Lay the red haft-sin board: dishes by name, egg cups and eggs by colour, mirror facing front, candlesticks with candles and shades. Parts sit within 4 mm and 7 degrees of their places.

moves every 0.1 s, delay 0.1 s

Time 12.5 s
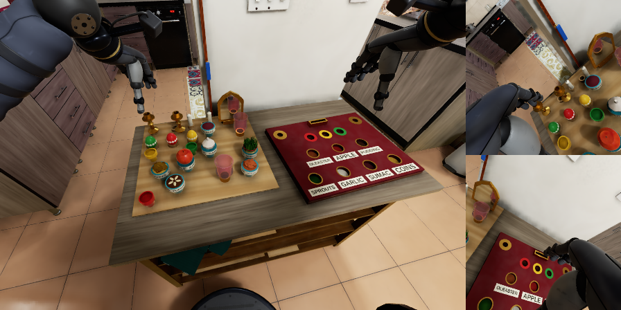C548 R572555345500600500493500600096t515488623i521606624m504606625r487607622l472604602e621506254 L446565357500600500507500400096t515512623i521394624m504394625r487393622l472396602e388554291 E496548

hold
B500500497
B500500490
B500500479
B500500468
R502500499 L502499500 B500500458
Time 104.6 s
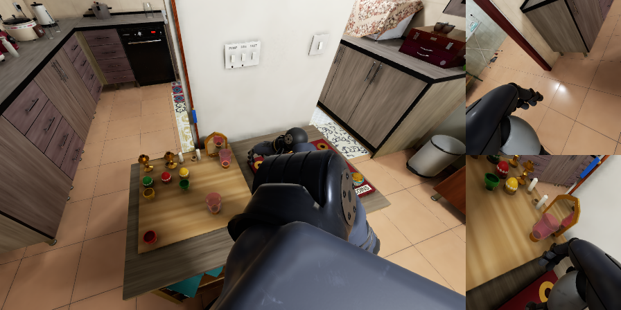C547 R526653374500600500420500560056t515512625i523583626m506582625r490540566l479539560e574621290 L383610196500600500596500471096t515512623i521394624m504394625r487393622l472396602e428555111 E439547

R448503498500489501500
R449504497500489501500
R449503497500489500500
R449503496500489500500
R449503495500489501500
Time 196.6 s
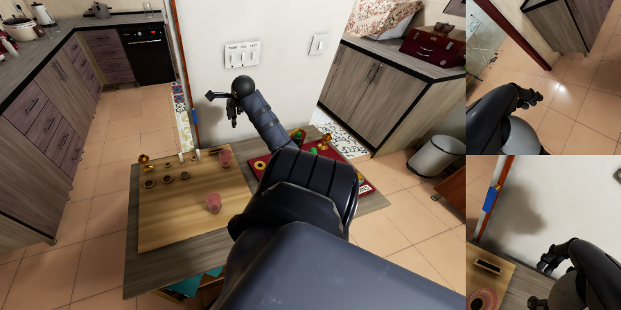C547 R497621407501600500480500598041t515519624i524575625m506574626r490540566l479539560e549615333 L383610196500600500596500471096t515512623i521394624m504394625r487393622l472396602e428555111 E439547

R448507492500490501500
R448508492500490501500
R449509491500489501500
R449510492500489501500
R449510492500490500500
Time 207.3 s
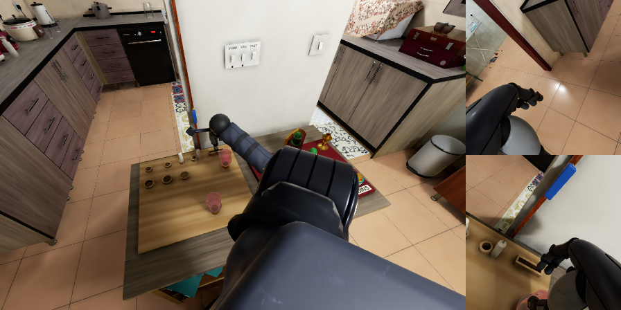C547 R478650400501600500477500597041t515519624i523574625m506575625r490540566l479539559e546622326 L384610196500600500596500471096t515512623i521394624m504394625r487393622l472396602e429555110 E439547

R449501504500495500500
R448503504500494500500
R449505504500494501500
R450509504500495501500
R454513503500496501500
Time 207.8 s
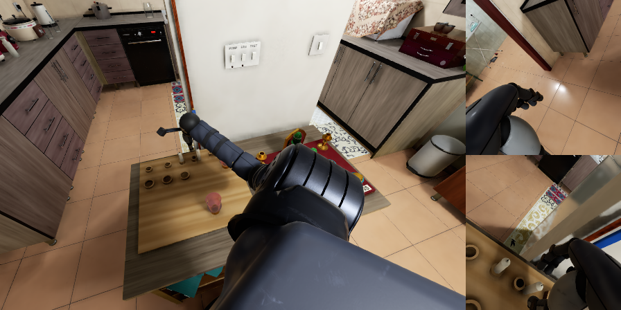C547 R450652402500600500467501595041t515519624i523574625m506575625r490540566l479539559e524620333 L384610196500600500596500471096t515512623i521394624m504394625r487393622l472396602e429555110 E439547

R468516502501497501500
R483517501501498500500
R494511500
hold
hold
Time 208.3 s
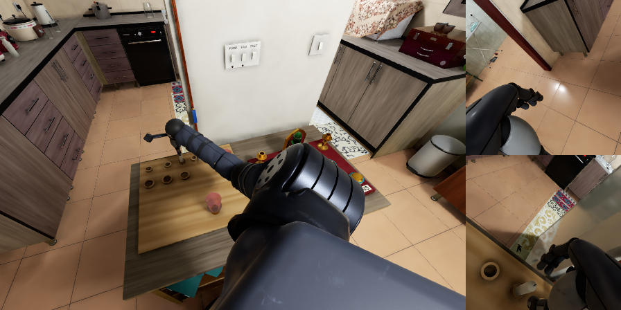C547 R437659403501600500464500593041t515519624i523574625m506575625r490540566l479539559e511619333 L384611196500600500596500471096t515512623i521394624m504394625r487393622l472396602e429555110 E439547

hold
R500513500t500504500i500497500m500496500
R500525500t500503500i500499500m500498500
R500527499t500509499i500496500m500496499r500500498l500500498
R500523500t500501500i501500500m500499500r499500500l501500500
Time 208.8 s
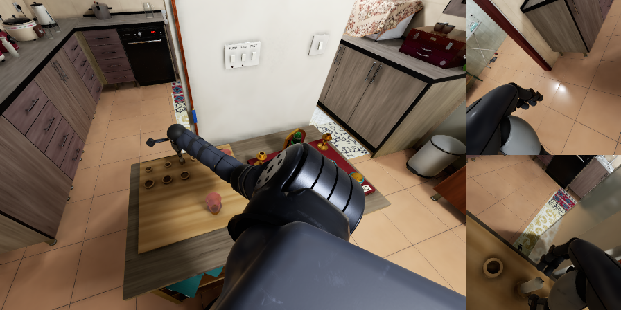C547 R437666403501600500464500593036t516522624i523572625m506572625r490540566l479539559e511620332 L384611196500600500596500471096t515512623i521394624m504394625r487393622l472396602e429555111 E439547

R501514500t500506499i500496500m500496499r500500499l500500499
Rt500497500i500501500m500501500r500500501l500500501
Rt500503500i500498500m500498500r501500500
Rt499497501i500501500m500501501r500500501
Rt500501501i500496500m500497500
Rt500503500i500496500m500495500
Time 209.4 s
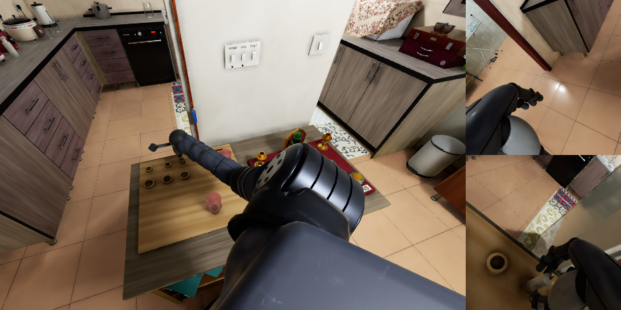C547 R437670403500600500464500593030t515525624i524570625m506570625r490540566l478539559e510621331 L383610196500600500596500471096t515512623i521394624m504394625r487393622l472396602e428555111 E439547

Ri500496500
Rt500505500i500496500m500495500
Ri500496500m500495500
Rt500503500i500496500m500495500
Rt500504500i500495500m500495500
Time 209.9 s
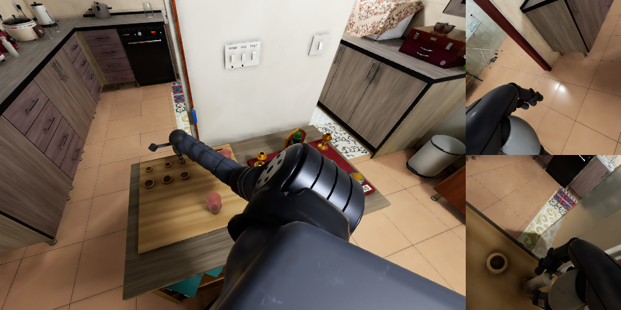C547 R437670403500600500464500593018t515530624i524564625m506562625r490540566l478539559e510621331 L383610196500600500596500471096t515512623i521394624m504394625r487393622l472396602e428555111 E439547

Ri500495500m500495500
Rt499504500i500495500
Rt500503499i500499499m500498499
Rt501512496i499496498m500496497r500500498l501500498
Rt502520493i498493497m499492496r500500497
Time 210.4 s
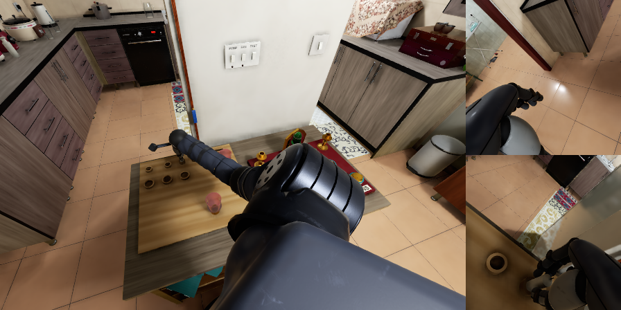C547 R437670403500600500464500593012t515532625i524559625m506558625r490540566l478539559e510621331 L383610196500600500596500471096t515512623i521394624m504394625r487393622l472396602e428555111 E439547

R500498500t502520493i498491497m499491496l501501497
R500488500i498490497m499490496r500500497
R503477500i498489496r500500497l501500498
R514467498500501500500r500500497l500500498
R527462496500503500500r500500497l500500498
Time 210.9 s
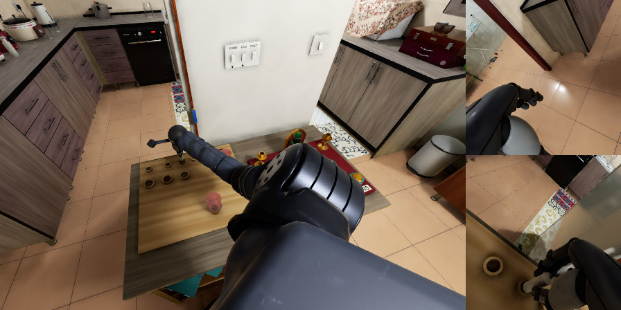C547 R439663403500600500464500593009t516535624i523560625m506557625r490540562l479540556e511620331 L384611196500600500596500471096t515512623i521394624m504394625r487393622l472396602e429555110 E439547

R537463496500504500500
R543467496499505500500t501519493r500501497l500501498
R545470496499506500500e537497502
R547473496499506500500
R548475497499506500500r500501498l500501498
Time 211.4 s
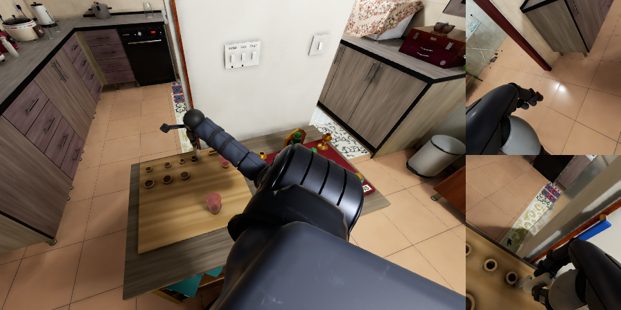C547 R460645401500600501473499596009t515535624i523559625m506557625r490541558l479541553e528621333 L383611196500600500596500471096t515512623i521394624m504394625r487393622l472396602e428555110 E439547

R549477497500506499500
R550478498500506499500
R551480499499506500500r499501499
R551481500499506499500
R551482501500506499500
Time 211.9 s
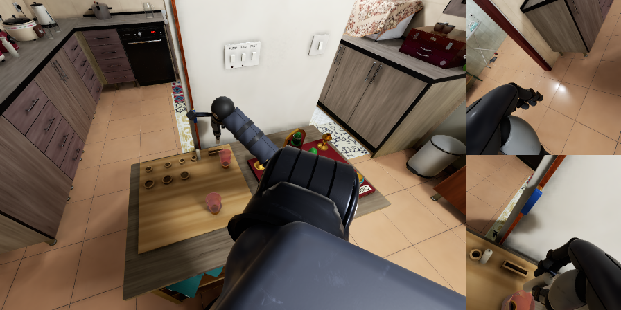C547 R487632400499600500484500599009t515535624i523559625m506557625r490542556l478541551e547619330 L383611196500600500596500471096t515512623i521394624m504394625r487393622l472396602e428555111 E439547

R551483502500506500500
R552484502499506500500
R552485503499507499500
R552487504500507499500
R552489506500506499500
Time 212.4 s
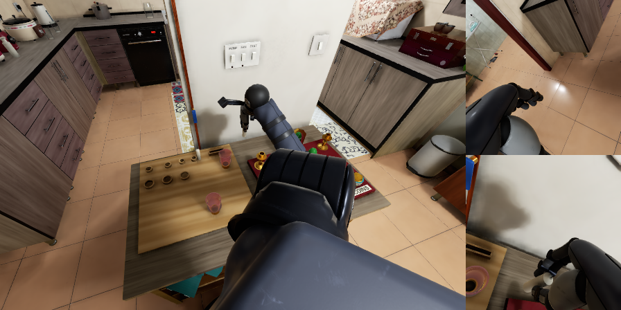C547 R516623401500600500496500600009t515535624i523559625m506557625r490542556l478542551e559617324 L383611196500600500596500471096t515512623i521394624m504394625r487393622l472396602e428555111 E439547

R553490507500506499500
R552492507500507500500
R553494508500507500500
R553496509500506499500e514493495
R552497510500507499500
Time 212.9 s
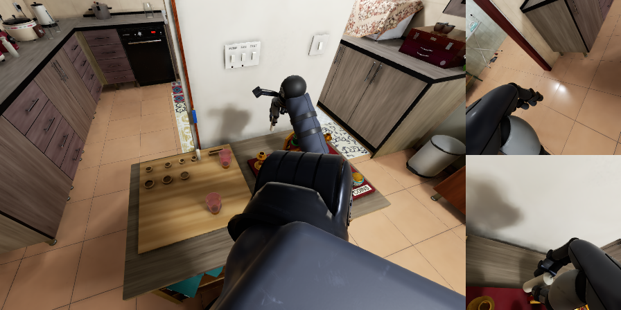C547 R545619405499600500508500600009t515535624i523559625m506557625r490542556l478542551e567615319 L383611196500600500596500471096t515512623i521394624m504394625r487393622l472396602e428555111 E439547

R552498511500507500500
R552500512500506500500
R552502513500506499500
R551503514501507499500
R551505515501507499500
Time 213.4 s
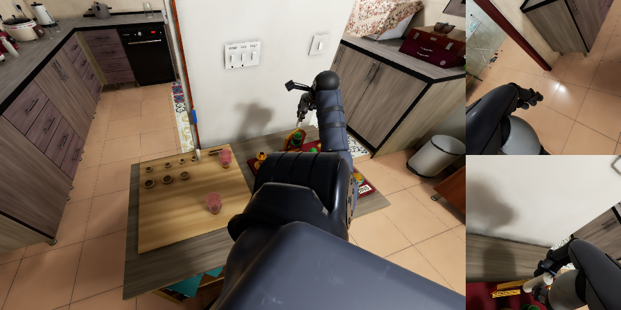C547 R575619411499600499520501598009t515535624i523559625m506557625r490542556l478542551e572611319 L383610196500600500596500471096t515512623i521394624m504394625r487393622l472396602e428555110 E439547

R551507516500507499500
R550509516500507499500
R549512517501506499500
R548516518501506499500
R546521518500506499500
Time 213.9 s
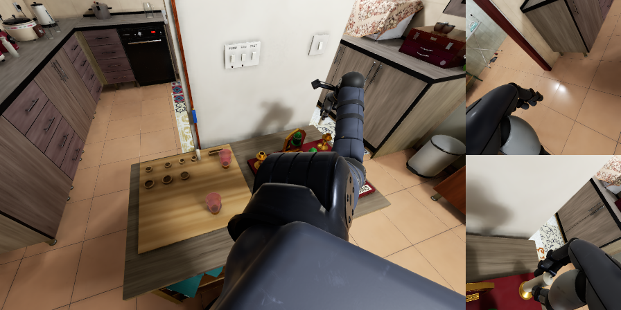C547 R602624420499600500532500595009t515535624i523559625m506557625r490542556l478542551e575603324 L383610196500600500596500471096t515512623i521394624m504394625r487393622l472396602e428555110 E439547

R540528517500505499500
R533533514501505499500
R521531509t500519493r500501500
R510525504
R503514501
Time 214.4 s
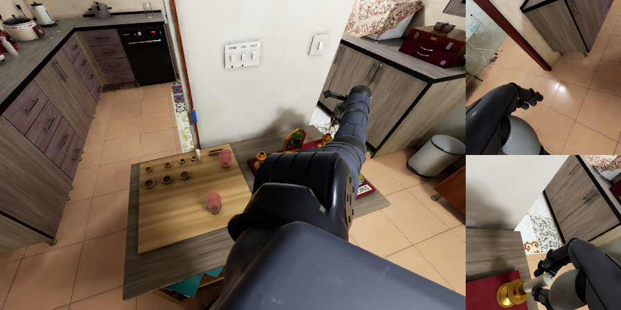C547 R620640427499600500539501592009t515535624i523559625m506557625r490543556l478542551e575593334 L383610196500600500596500471096t515512623i521394624m504394625r487393622l472396602e428555110 E439547

R500504500500501499500
hold
hold
R500507500
R500514500
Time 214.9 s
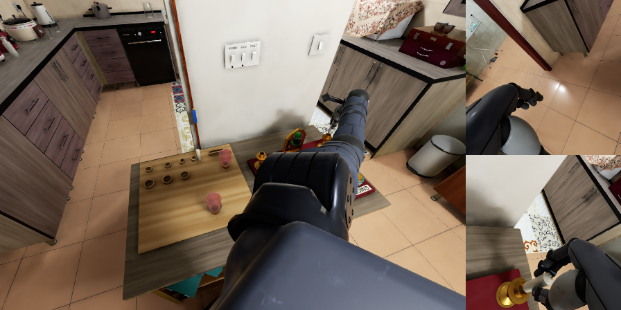C547 R620642427500600500540500592009t515535624i523559625m506557625r490543556l478542551e574593335 L383611196500600500596500471096t515512623i521394624m504394625r487393622l472396602e428555111 E439547

R500515500
R500512500
R500513499
R500516499
R500518499
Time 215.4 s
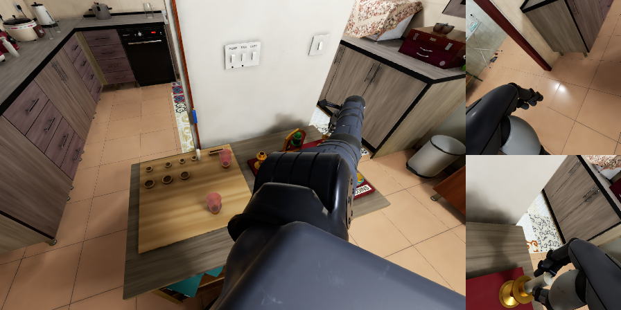C547 R621648428500600501540499592008t515535624i523559625m505557625r490543556l478542551e573592337 L384611196500600500596500471096t515512623i521394624m504394625r487393622l472396602e429555111 E439547

R501518499
R501514499
R500512498
R501506498
R501501499
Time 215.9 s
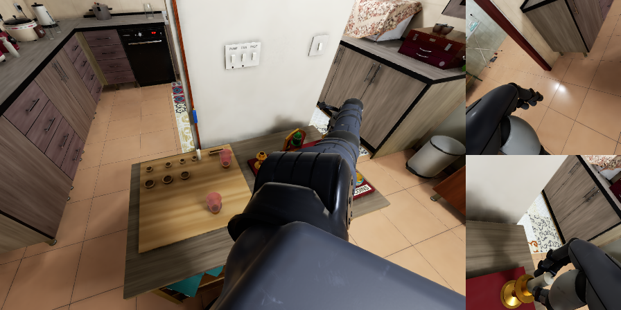C547 R621650429501600501540499592008t514535624i523559625m505557625r490543556l478542551e573591339 L384611197500600500596500471096t515512623i521394624m504394625r487393622l472396602e429555112 E439547

R501500500
R500500499
hold
hold
hold
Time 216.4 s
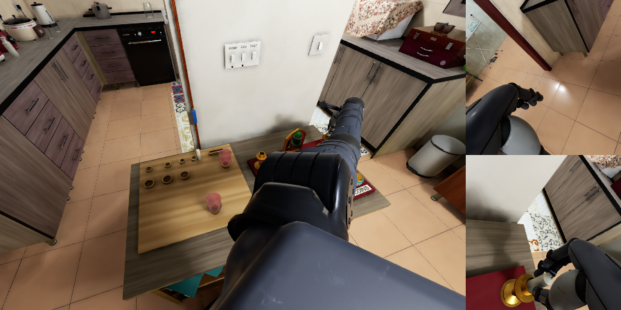C547 R620650427500600500540500592009t514535624i523559625m505557625r490543556l478542551e573593337 L384611196500600500596500471096t515512623i521394624m504394625r487393622l472396602e429555111 E439547

Rt501514495i499492498m500493497
Rt500505499i500497499m500498499
Rt500499500i500501500m500501500
Rt500498500i499502500m500502500
Rt500497500i499504500m500504500
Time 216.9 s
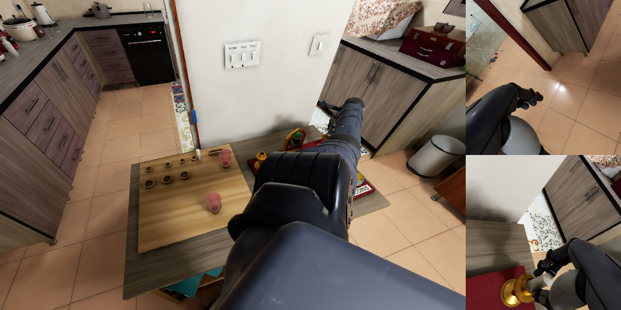C547 R620650427500600500540500592011t514533624i524560625m505558625r490543556l478542551e573593337 L383611196500600500596500471096t515512623i521394624m504394625r487393622l472396602e428555111 E439547

Rt500496500i500504500m500505500
Rt500491500i500509500m500511500r500498504l500499504
Rt501493500i501507500r500499503l500499503
Rm501506500r500498507l501498506
Rr500500504l500500503
